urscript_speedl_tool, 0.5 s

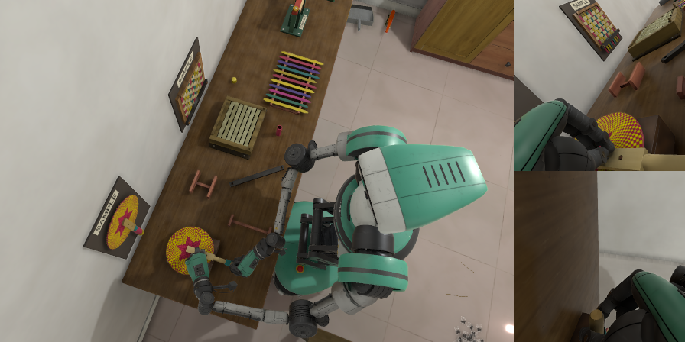R -28 1363 103, -78 62 14, -21 -4 -98, 0, tips 24 35 124, 17 54 123, 7 45 63, -10 43 56, -22 42 51. L -146 1344 140, -13 90 41, 27 43 -86, 0, tips 17 -51 122, 25 -54 126, 6 -48 123, -10 -43 56, -22 -42 51. Base. Camera 1413, 5 94 34, 100 -5 0

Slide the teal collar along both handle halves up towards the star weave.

speedl(in_tool([-0.016, -0.002, 0.020, 0.00, 0.00, 0.00]), a=5) # right
rq_move(255) # right
set_thumb([0.000, 0.000, 0.000]) # right
set_index([0.000, 0.000, 0.000]) # right
set_middle([0.000, 0.000, 0.000]) # right
set_ring([0.000, 0.000, 0.000]) # right
set_little([0.000, 0.000, 0.000]) # right
speedl(in_tool([0.000, 0.000, -0.002, 0.00, 0.00, 0.00]), a=5) # left
rq_move(255) # left
set_thumb([0.000, 0.000, 0.000]) # left
set_index([0.000, 0.000, 0.000]) # left
set_middle([0.000, 0.000, 0.000]) # left
set_ring([0.000, 0.000, 0.000]) # left
set_little([0.000, 0.000, 0.000]) # left
set_base([0.000, 0.000, 0.000])
